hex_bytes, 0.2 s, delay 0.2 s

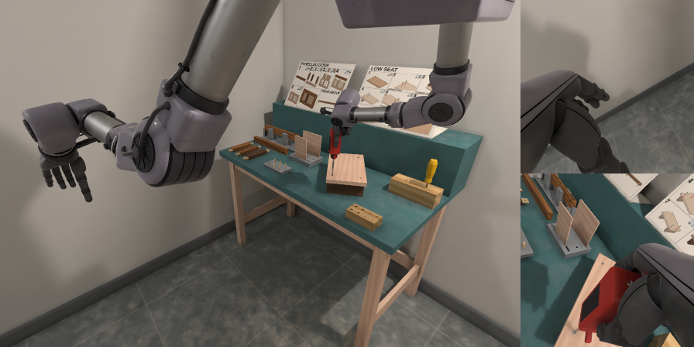R 298 421 1052, -12 99 3, 33 1 94, 36, tips 6 20 123, 22 68 125, 5 73 125, -12 43 56, -28 40 51. L -475 334 580, 0 100 0, 70 0 -72, 96, tips 15 12 123, 26 -105 124, 5 -106 125, -16 -106 122, -40 -102 103. Base. Camera 669, -2 47 88, 100 4 0

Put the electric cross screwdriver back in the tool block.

80B8047C5800800800C8E800800800800800800800800800800800800800800800800800800800800800000800800800800800800800800800800800800800800800800800800
